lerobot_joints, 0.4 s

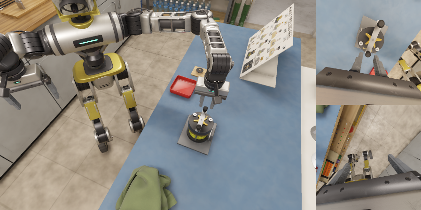R joints 137 53 -108 115 -56 98 -120, 344 -211 309, 0 0 -100, 0 -100 0, 110. L joints 104 55 -97 79 97 -96 -14, 500 359 191, -1 0 -100, -61 -79 0, 31. Torso joints 376. Base. Camera 862 25 793, -57 21 -79, 36 93 -2
{"right_j1.pos": 137.4, "right_j2.pos": 52.9, "right_j3.pos": -107.9, "right_j4.pos": 115.0, "right_j5.pos": -56.3, "right_j6.pos": 97.5, "right_j7.pos": -120.2, "right_grip.pos": 100, "left_j1.pos": 103.6, "left_j2.pos": 55.4, "left_j3.pos": -97.3, "left_j4.pos": 79.2, "left_j5.pos": 97.0, "left_j6.pos": -95.7, "left_j7.pos": -14.0, "left_grip.pos": 28, "t1.pos": 376.3, "forward.pos": 0.0, "left.pos": 0.0, "turn_left.pos": 0.0}

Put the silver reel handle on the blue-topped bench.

{"right_j1.pos": 137.4, "right_j2.pos": 52.9, "right_j3.pos": -107.9, "right_j4.pos": 115.0, "right_j5.pos": -56.3, "right_j6.pos": 97.5, "right_j7.pos": -120.2, "right_grip.pos": 100, "left_j1.pos": 101.9, "left_j2.pos": 47.7, "left_j3.pos": -96.1, "left_j4.pos": 72.2, "left_j5.pos": 96.9, "left_j6.pos": -95.0, "left_j7.pos": -20.6, "left_grip.pos": 28, "t1.pos": 376.3, "forward.pos": 0.1, "left.pos": 0.0, "turn_left.pos": 0.0}
